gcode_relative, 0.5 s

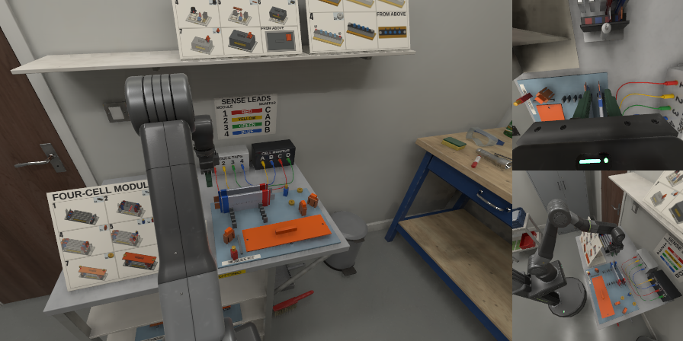R 641 -131 150, 0 1 -100, 99 -15 0, 26. Base. Camera -86 -33 711, 75 -30 -58, -37 -93 0

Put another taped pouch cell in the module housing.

G91 G1 X-44.9 Y-101.6 Z-5.5
